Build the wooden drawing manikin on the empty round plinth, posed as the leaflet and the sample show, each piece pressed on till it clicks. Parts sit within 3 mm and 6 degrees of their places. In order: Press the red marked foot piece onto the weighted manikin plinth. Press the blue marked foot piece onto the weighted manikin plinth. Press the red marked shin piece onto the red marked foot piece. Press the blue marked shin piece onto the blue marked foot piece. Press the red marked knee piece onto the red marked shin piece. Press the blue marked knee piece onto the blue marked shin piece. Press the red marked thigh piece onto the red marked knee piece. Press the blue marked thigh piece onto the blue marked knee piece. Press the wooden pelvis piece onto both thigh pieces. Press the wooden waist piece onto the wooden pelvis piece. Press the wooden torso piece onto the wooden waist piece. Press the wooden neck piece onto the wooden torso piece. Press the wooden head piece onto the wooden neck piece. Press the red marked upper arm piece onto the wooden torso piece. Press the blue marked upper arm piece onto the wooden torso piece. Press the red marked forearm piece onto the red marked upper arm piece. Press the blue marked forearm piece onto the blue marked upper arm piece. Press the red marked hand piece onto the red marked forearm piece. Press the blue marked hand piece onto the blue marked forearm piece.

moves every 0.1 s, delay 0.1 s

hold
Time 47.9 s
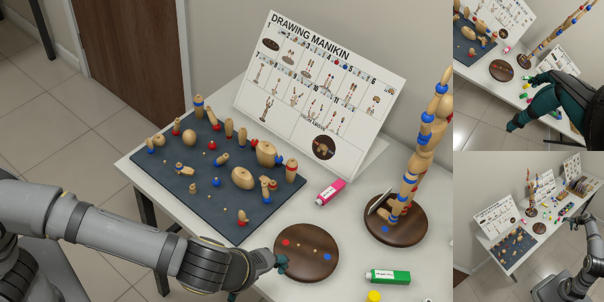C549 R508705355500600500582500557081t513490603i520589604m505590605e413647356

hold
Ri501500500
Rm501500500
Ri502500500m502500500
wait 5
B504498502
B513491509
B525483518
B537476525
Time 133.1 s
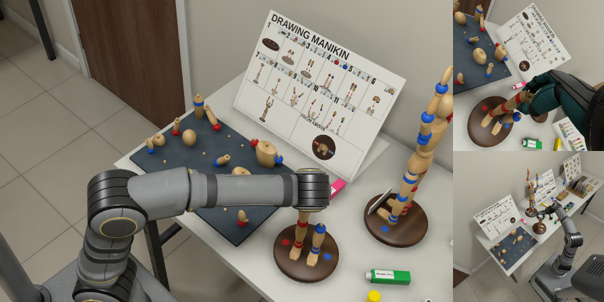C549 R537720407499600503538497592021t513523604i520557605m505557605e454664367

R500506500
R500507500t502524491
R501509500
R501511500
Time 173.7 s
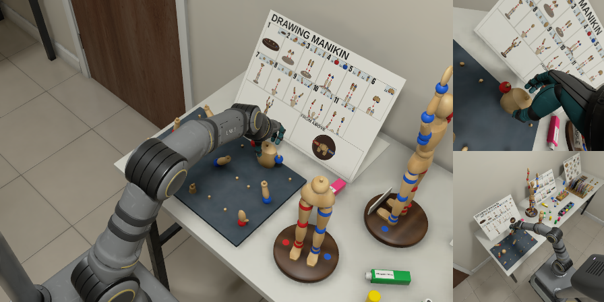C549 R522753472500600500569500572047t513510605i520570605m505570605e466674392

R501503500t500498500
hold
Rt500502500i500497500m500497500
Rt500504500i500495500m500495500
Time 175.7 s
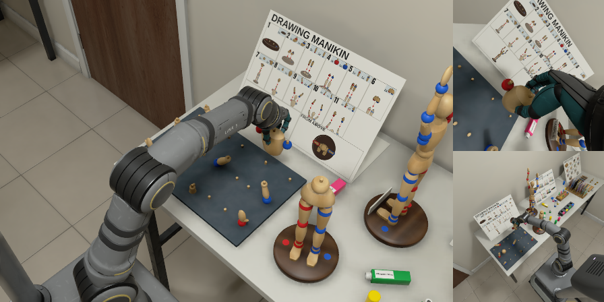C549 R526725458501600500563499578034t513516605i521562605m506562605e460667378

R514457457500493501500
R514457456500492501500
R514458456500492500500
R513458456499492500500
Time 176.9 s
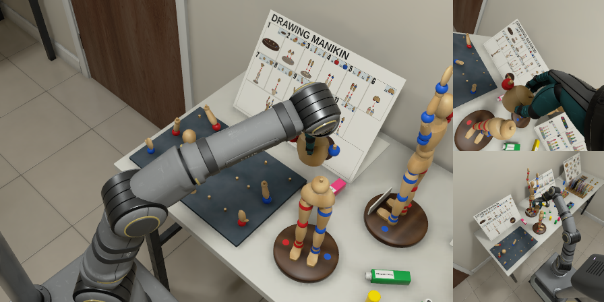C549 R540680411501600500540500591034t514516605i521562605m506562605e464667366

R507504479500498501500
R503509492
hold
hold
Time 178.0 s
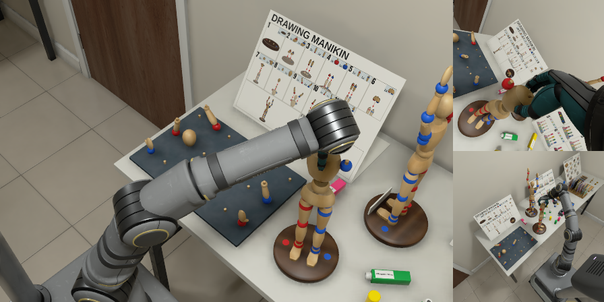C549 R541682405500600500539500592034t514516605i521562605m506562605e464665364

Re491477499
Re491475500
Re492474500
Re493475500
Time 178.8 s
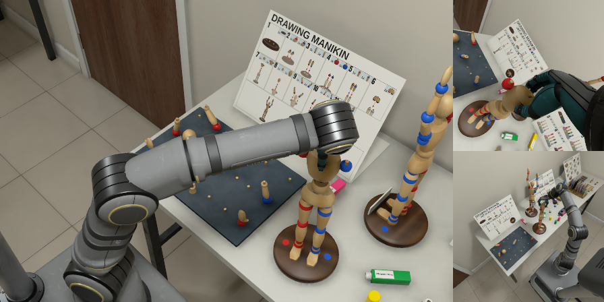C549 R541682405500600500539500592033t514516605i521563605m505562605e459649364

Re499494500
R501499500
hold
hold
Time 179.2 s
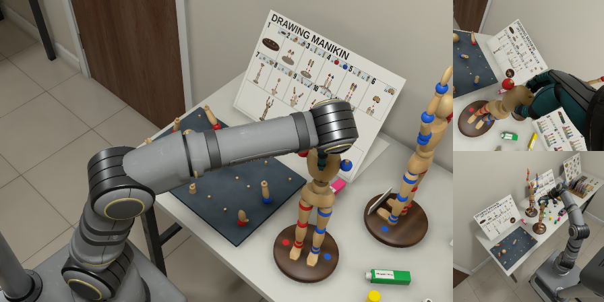C549 R541682405500600500539500592033t514516605i521563605m505562605e458647364

hold
R500499500500499500500
R501501500500498500500
R502504500501496500500
R502506500501496500500
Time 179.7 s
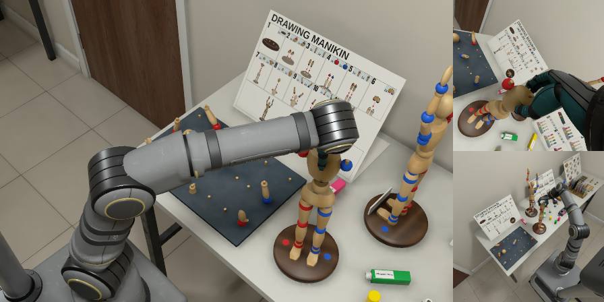C549 R541682405500600500537500593033t514516605i521563605m505562605e459648364

R501506500
R500505500
R500505500
R500506500
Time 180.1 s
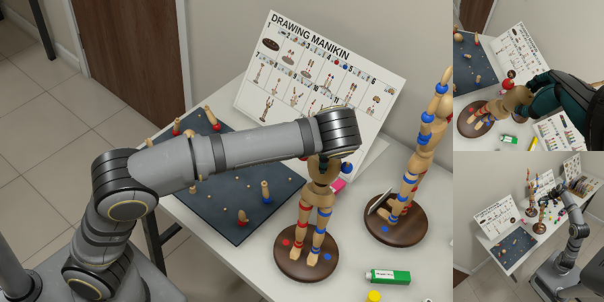C549 R542685405500600501535499594033t514516605i521563605m505562605e459648364

R501506500
R501506500
R500506500
R500508501
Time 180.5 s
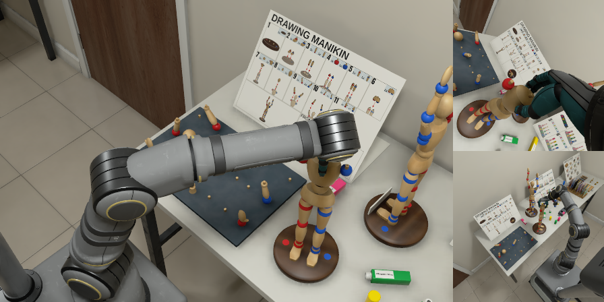C549 R542686405501600501535499594034t513516605i521563605m505562605e459648364

R501510501
R501512501
R501500500
hold
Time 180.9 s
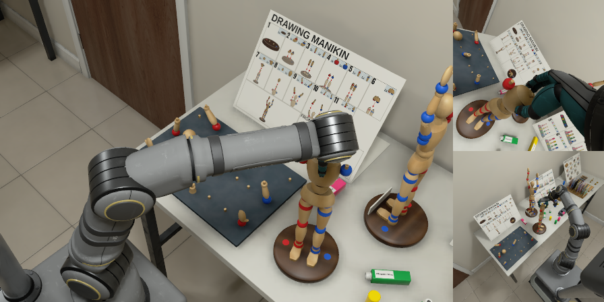C549 R542687405501600501535499594034t513516604i521563605m505562605e459648364

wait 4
Rt501517496i499491498m500492498
Rt500503500i500499500m500499500
Rt500499500i500501500m500501500
Rt500499500i500502500m500502500
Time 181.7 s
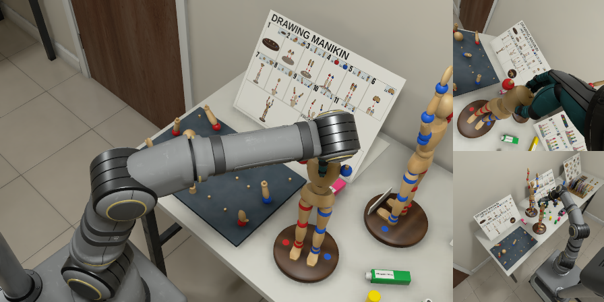C549 R542686405500600501535499594037t513514605i521564606m505563605e459648364

Rt500499500i500502500m500502500
Rt500498500i500502500m500502500
Rt500492500i500507500m500507500
Rt500494500i500506500
Rt500496500i499503500m500504500
hold
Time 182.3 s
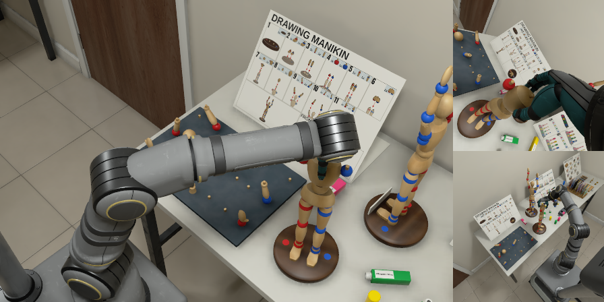C549 R542686405500600501535499594050t513508605i521571606m505570605e459648364

Rt500501500
hold
R501496501
R500486500
R495478503500498500500t500504500i500496500m501496500
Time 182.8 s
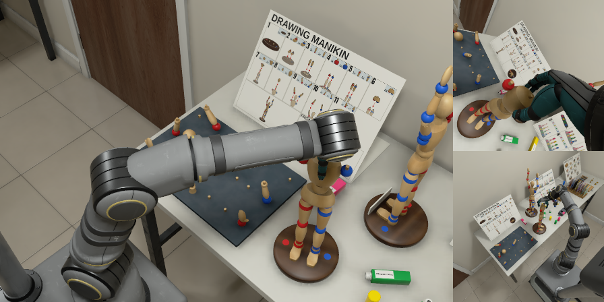C549 R542684405500600501535499594049t513509605i520570606m505570605e460648364

R483475511500493500500t500510500i500490500m501490500
R471483520500488500500t500503500i500499500m500499500
R461500527500484501500t500511498i500496499m500495499
R456517529500482501500t500502500i500496500m500497500
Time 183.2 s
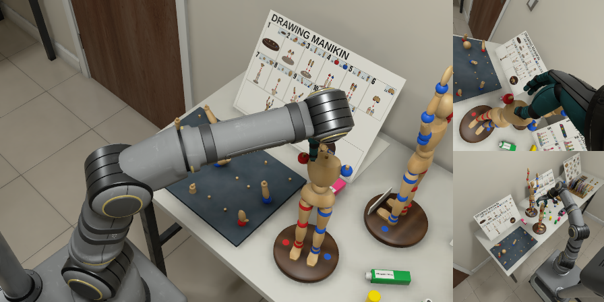C549 R533679411500600501523499597038t513515604i520565605m505565605e455646366

R455527530500480501500t500504500
R455530529500479500500i500496500m500496500
R458529528500479500500t501509498i500496499m500496499
R459529527500478500500t499500500i500499500m500499500
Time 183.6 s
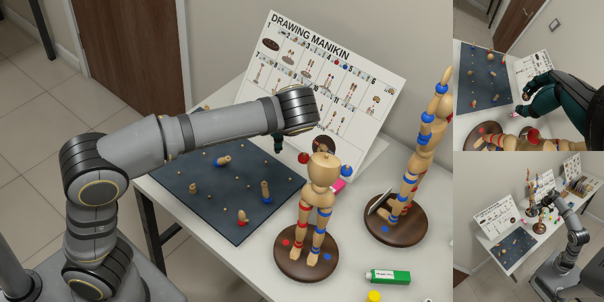C549 R516689422500600501497499600027t513520604i520559605m506560605e447645369

R461528526500478501500t500505499i500497500m500498500
R462527525500478501500t500497501i500501500m500500501
R462526525500479501500
R463526525500479500500t500497501
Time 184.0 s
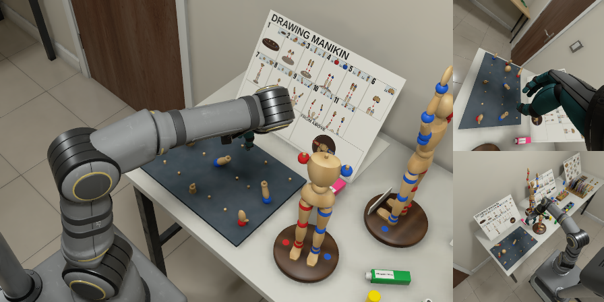C549 R502699431500600500470499595025t513521604i520559605m506559605e445645370

R463527525500479500500
R464527524500478500500
R464528524500478500500
R465531523500478501500
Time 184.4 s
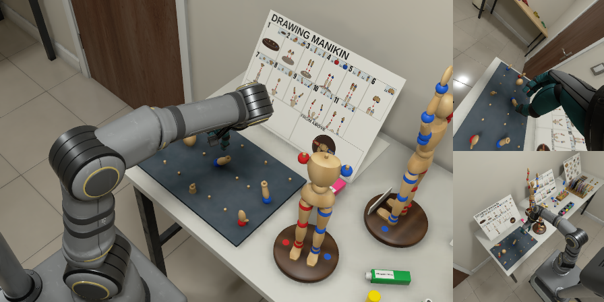C549 R488709441500600500445500583027t513520605i520559605m506559605e447645371

R467536522500479500500
R471542519500479500500e534508505
R475548516500479500500
R481552513501479500500
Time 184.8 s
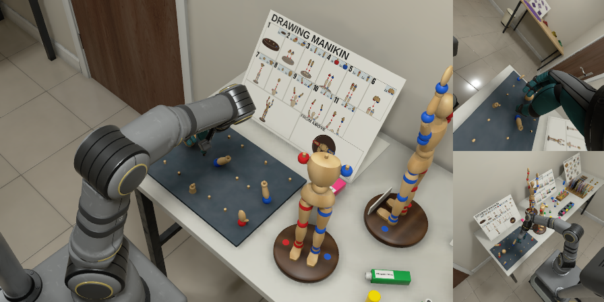C549 R477724448500600499425500566027t513519605i520559605m506559605e459648373

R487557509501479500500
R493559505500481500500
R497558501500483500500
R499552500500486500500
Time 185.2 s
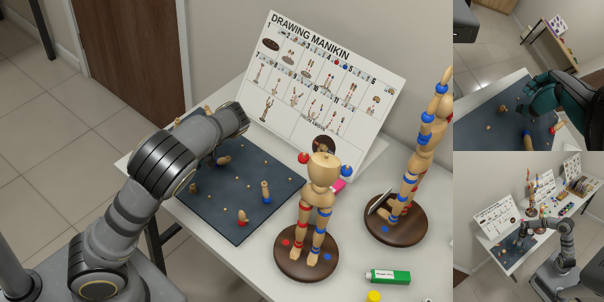C549 R473746450499600500411500545027t513519605i520559605m506559605e475657380

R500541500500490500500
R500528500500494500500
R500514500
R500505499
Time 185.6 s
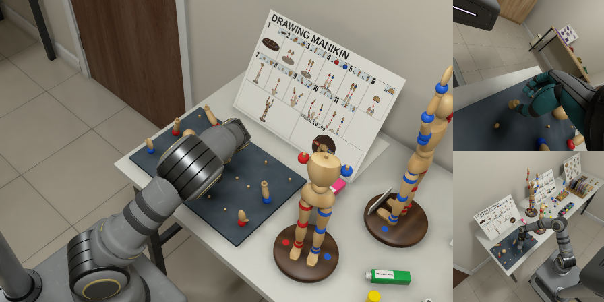C549 R473758451499600499407499536027t513519605i520559605m506559605e482664384

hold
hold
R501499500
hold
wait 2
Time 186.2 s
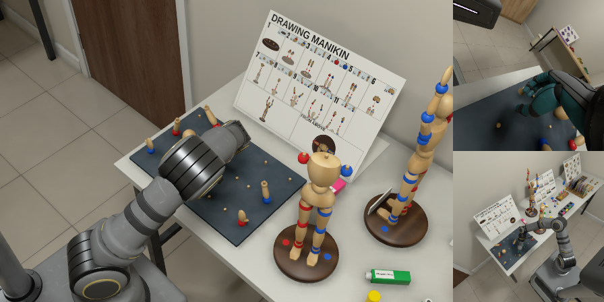C549 R473758450499600500407499536027t513519605i520559605m506559605e482664384

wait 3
R495496502
R490492504
R481492507500500499500
R477496508
R480503507
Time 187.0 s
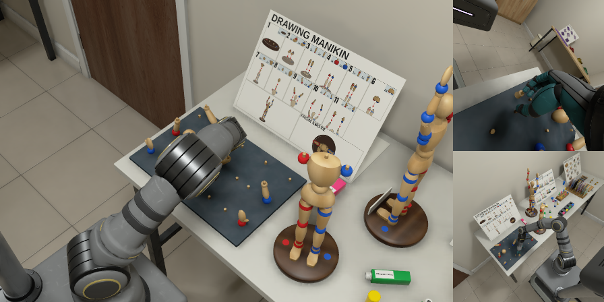C549 R469756452500600500407500536027t513519605i520559605m506559605e479662385

R487508505501500500500
R494507502
hold
hold
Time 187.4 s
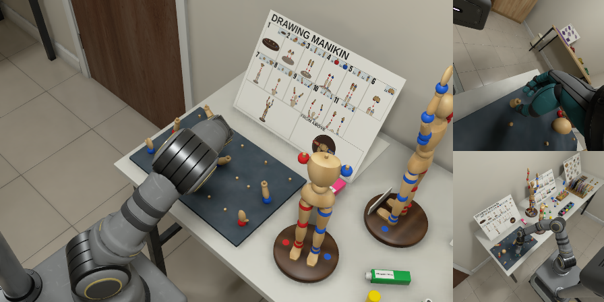C549 R464758454500600500407500536027t513519605i520559605m506559605e479663387

hold
R501507500
R501514500
R501517500
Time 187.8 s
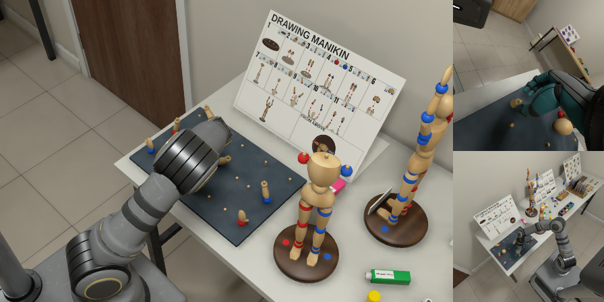C549 R464760454500600500407500536027t513519605i520559605m506559605e480664387

R501515500
R501509500
hold
hold
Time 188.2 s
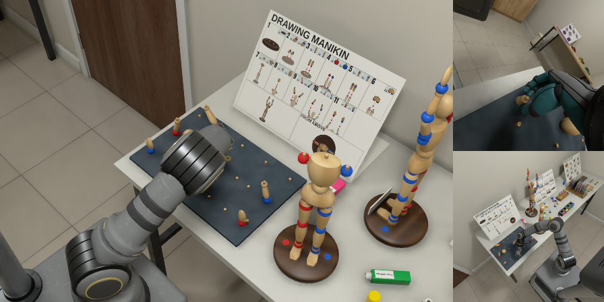C549 R464765454500600500407500536027t513519605i520559605m506559605e482667389

Rt500504500i500498501m500497500
Rt500506500i500496501m500495500
Rt500506500i500495500m500494500
Rt500505500i500493500m500494500
Rt500505500i500493500m500494500
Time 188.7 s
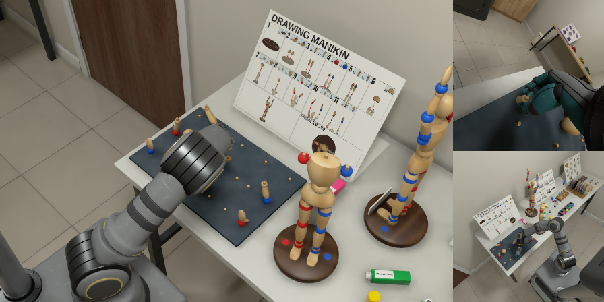C549 R464764454500600500407500536016t513525605i520554606m506553606e482666389

Rt500505500i500494500m500494500
Rt500505500i500493500m500494500
Rt500503499i500497499m500498499
Rt500507497i499496498m500498498
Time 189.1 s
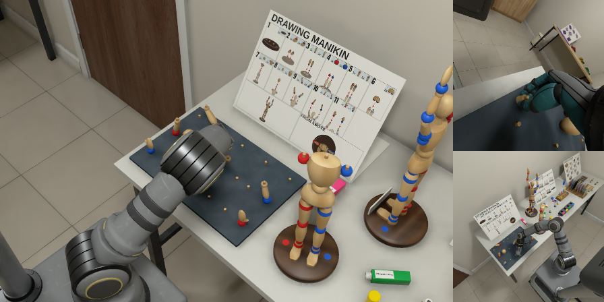C549 R464764454500600500407500536010t513527605i520549606m506549606e482666389

Ri499497498
R500498499t501506498
R500489499499501500500
R501476499499503500500
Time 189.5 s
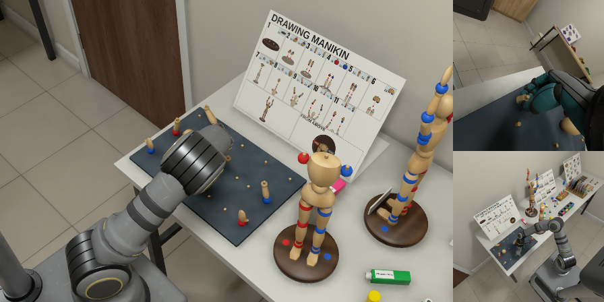C549 R464763454500600500407500536009t513528604i520550606m506549605e482666388

R505461497500507500500
R511450494500511500500
R518445489500516501500
R524445485500518501500t501506499
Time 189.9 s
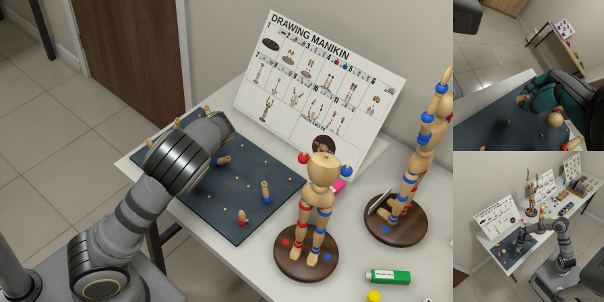C549 R467747452500600500412500547009t513528604i520550606m506549605e473656380

R531449481500520501500
R535453478500521500500
R538456477500521500500
R538458477500522500500
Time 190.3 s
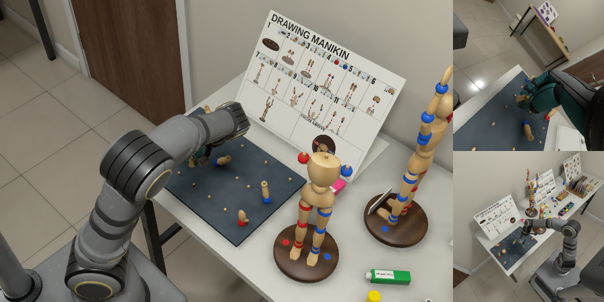C549 R479729445500600500427500569009t513528605i520550606m506549605e459648372

R538461477500522501500
R537462477500522501500
R537463478500522501500
R536463479499522500500
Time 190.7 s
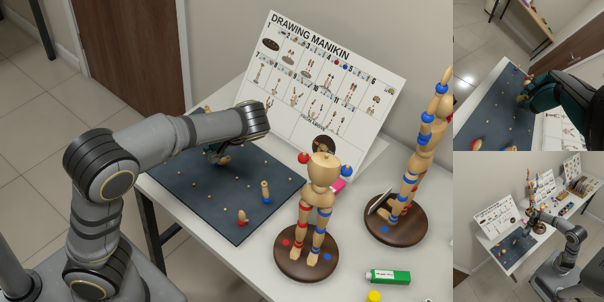C549 R492715436500600501449499586009t513528605i520550606m506549605e449645370

R536464479499522500500
R536464478499522500500
R536463478500522500500
R536463478500522500500
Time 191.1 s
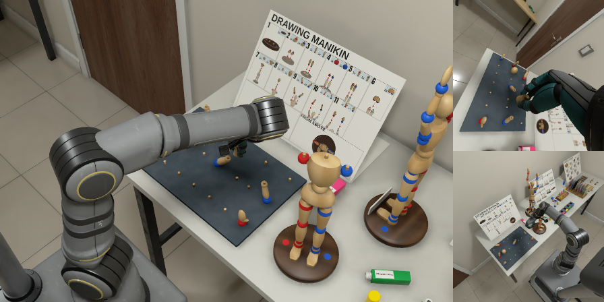C549 R505702428500600500475500597009t513528605i520550606m506549605e445644370

R536462478500522500500
R537462477500522500500
R539461476500522500500
R540460476500521500500
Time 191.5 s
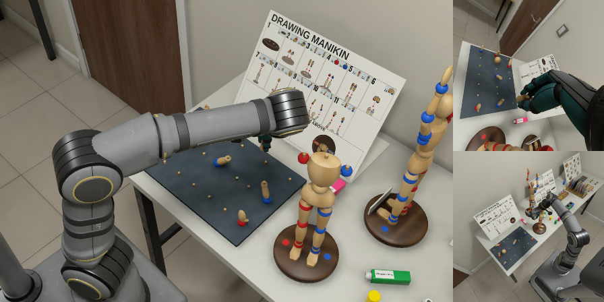C549 R518687420500600500503500600009t513528605i520550606m506549605e447645368

R541459475500520500500
R542460475500520499500
R543468474500518499500
R541479475500516500500
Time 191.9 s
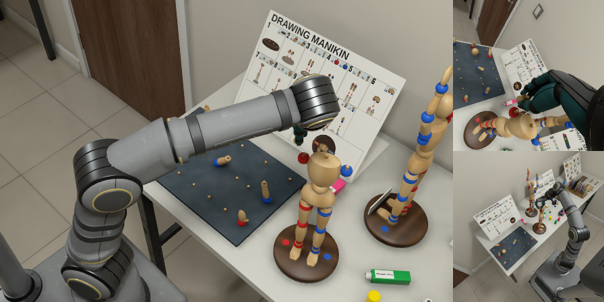C549 R533673410500600500527500596009t513528605i520550606m506549605e456647365

R531497482500511500500
R518511490500507500500
R506513497
hold
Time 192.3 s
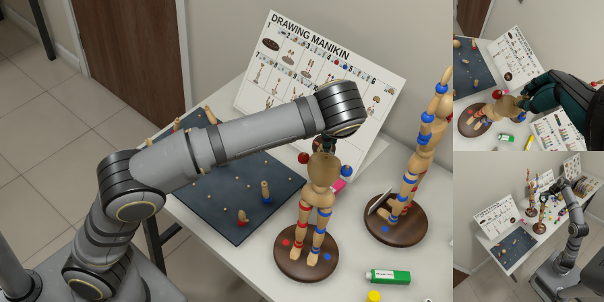C549 R542674405499600500538500593009t513528605i520550606m506549605e461648364

R500502500499501499500
hold
hold
hold
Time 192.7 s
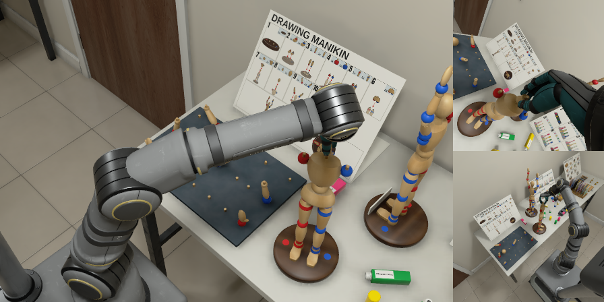C549 R541675405500600500539500592009t513528605i520550606m506549605e461648364

R501502499501500499500
R501504498501500498500
R501506498501500498500
R501505500
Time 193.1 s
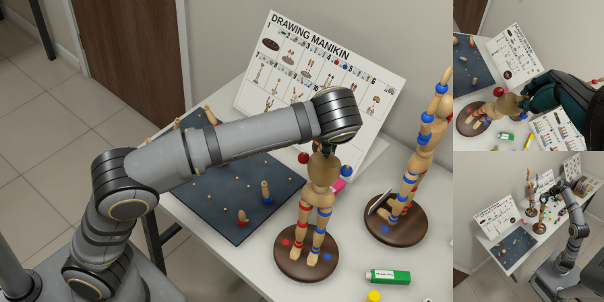C549 R542676405502600501539499592009t513528605i520550606m506549605e459647364

R501506501t502506498i499496499
R501506501
hold
R500502500
